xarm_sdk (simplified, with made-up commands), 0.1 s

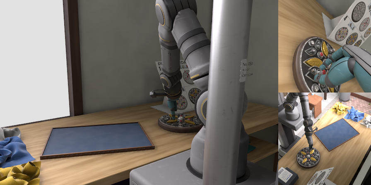R 443 -210 63, -8 -11 -99, 72 -70 2, 6, tips 13 25 105, 13 50 106, 5 37 60. Base. Camera -282 471 373, 80 -56 -21, -57 -82 0
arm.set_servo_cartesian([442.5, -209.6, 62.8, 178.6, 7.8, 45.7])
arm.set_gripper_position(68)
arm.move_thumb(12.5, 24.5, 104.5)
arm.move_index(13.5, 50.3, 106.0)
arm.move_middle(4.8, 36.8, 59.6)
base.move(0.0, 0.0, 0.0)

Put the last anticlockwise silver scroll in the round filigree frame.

arm.set_servo_cartesian([434.8, -222.9, 50.2, 178.6, 7.8, 42.9])
arm.set_gripper_position(0)
arm.move_thumb(13.0, 27.6, 103.7)
arm.move_index(14.0, 47.3, 105.0)
arm.move_middle(4.8, 36.7, 60.0)
base.move(0.2, -0.1, 0.0)
